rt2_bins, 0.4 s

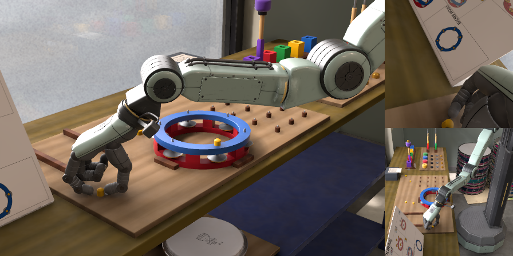R 581 565 791, 0 0 -100, 81 59 0, 8, tips 22 37 129, 24 75 131, 8 53 89, -14 49 79. Camera -97 1175 1320, 55 -74 -40, -80 -60 1

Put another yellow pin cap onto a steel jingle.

0 128 128 126 128 128 128 252 128 130 128 128 122 129 128 128 128 128 128 128
